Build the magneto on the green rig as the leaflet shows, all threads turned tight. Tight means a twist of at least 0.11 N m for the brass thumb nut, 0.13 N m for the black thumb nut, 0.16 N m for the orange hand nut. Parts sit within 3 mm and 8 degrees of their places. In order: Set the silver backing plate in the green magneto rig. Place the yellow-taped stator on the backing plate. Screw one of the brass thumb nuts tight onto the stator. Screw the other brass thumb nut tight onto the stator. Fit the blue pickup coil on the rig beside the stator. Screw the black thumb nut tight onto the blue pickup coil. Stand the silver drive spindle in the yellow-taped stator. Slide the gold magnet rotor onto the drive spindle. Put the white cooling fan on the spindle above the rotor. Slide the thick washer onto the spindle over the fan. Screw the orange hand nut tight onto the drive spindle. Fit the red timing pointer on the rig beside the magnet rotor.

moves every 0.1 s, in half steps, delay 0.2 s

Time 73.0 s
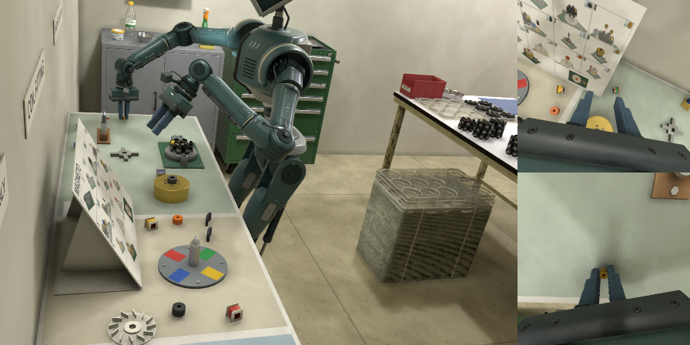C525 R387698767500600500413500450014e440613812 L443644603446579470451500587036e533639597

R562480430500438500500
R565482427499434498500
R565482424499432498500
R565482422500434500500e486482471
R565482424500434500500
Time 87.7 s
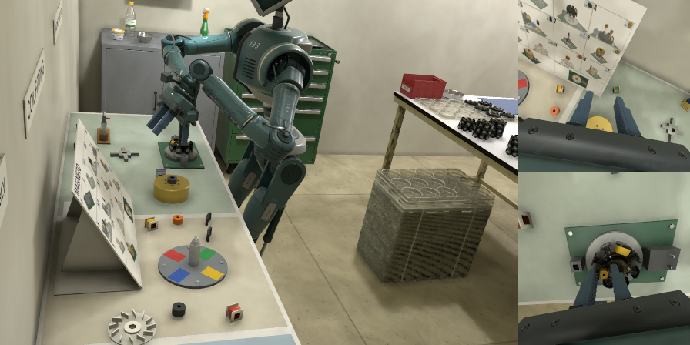C525 R458685686500600498440501580024e435617757 L443644603446579470451500587036e533639597

R500500500500382500500
R500500500500380500500
R500500500500380500500
R500500500500380500500
R500500500500382500500
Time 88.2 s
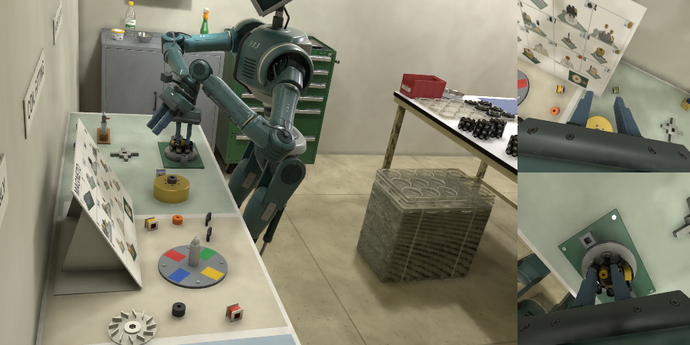C525 R458685686500600499402500482024e435614756 L443644603446579470451500587036e533639597

R500500500500382500500
R500500500500382500500
R500500500500380500500
R500500500500380500500
R500500500500382500500
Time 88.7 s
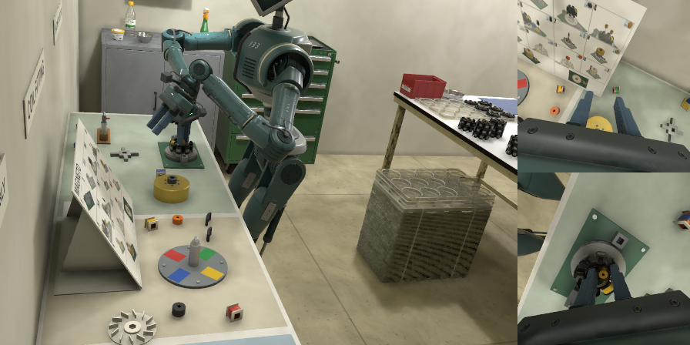C525 R458685686500600499471499404024e435612755 L443644603446579470451500587036e533639597

R500500500500380500500
R500500500500380500500
R500500500500380500500
R500500500500380500500
R500500500500380500500
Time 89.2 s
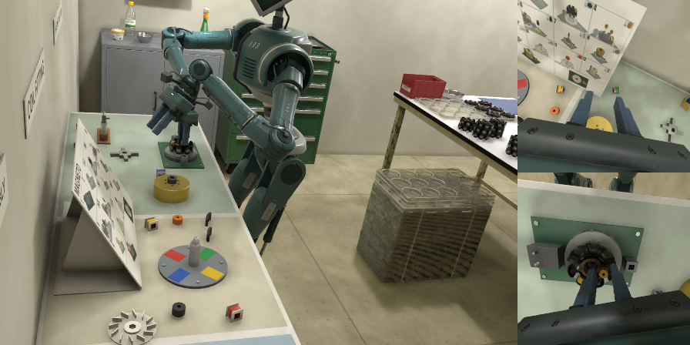C525 R458685686500600499572499431024e435610755 L443644603446579470451500587036e533639597

R500500500500388500500
R500500500500430500500
hold
hold
R500500500500500500500
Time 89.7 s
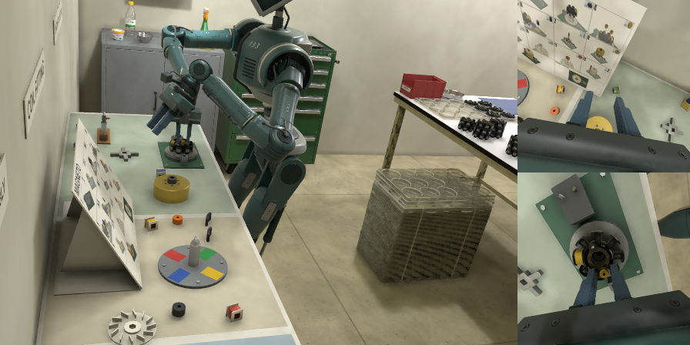C525 R458685686500600499599500510024e435609755 L443644603446579470451500587036e533639597

hold
R500500500500500500476
hold
hold
R498500501
R498500501500508500500
